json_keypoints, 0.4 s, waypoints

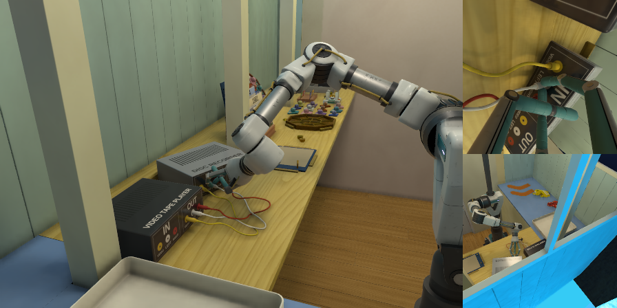R 687 -80 38, 70 -40 -59, 51 -29 81, 36, tips 0 52 156, 8 4 198, -9 10 200. Camera 237 888 553, 35 -87 -36, -93 -36 -3
{"arm": {"points": [602.6, -32.7, 108.7, 672.7, -72.4, 15.4, 701.4, -88.5, 60.7], "thumb": [0.0, 51.8, 155.9], "index": [7.8, 3.5, 197.9], "middle": [-8.5, 9.7, 200.1]}}

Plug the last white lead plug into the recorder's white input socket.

{"arm": {"points": [600.7, -31.8, 108.2, 667.6, -69.7, 10.0, 702.6, -89.2, 64.8], "thumb": [0.0, 51.7, 156.6], "index": [14.6, 7.0, 195.9], "middle": [-17.4, 15.0, 199.1]}}
